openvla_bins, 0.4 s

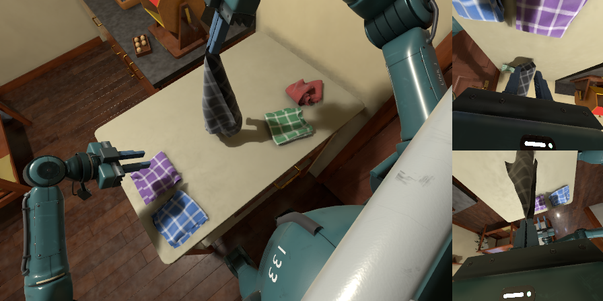R -25 -220 442, -34 54 77, 44 81 -38, 2. L -232 25 585, 64 -9 76, -56 -73 39, 29. Base. Camera 1505, -9 -43 -90

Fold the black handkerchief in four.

128 128 128 128 128 128 0 128 128 128 128 128 128 67 128 128 128
